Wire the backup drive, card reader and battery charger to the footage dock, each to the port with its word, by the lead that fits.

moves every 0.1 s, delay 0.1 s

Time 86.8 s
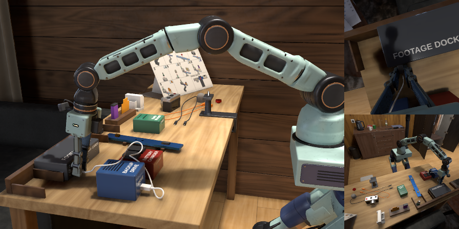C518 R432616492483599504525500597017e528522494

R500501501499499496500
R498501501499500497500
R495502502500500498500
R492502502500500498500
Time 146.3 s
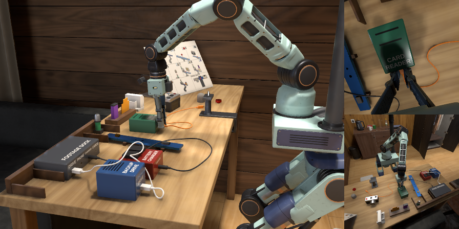C518 R489616592507600498527500596013e544502549

R496507501500499499500
R495507500500508499500
R495507501500501500500
R495507501500492500500
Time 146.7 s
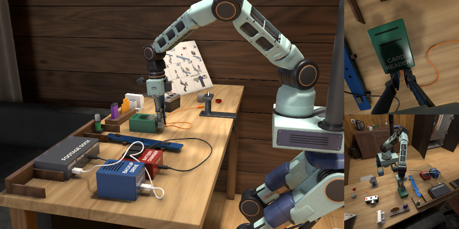C518 R489616592509600498527500596013e543503550

R495507501500499500500
R494507501500509500500
R494507501500505501500
R497507501500497500500
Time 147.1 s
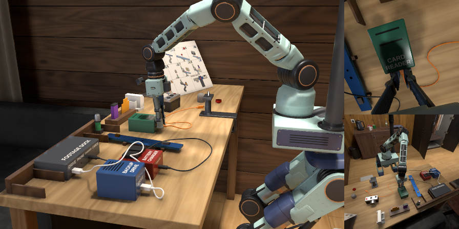C518 R488616592509600497528500596013e543503550

R498507500500496500500
R498507500
hold
hold
R498507500500495500500
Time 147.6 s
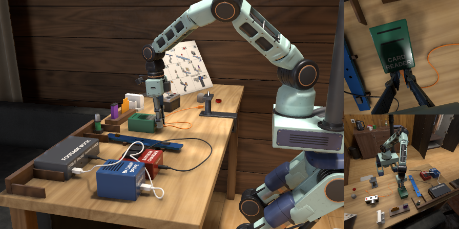C518 R488616593508600498525500597013e543503550

R497507500500493500500
R497508500500502500500
R496508500500510500500
R496508500500502500500
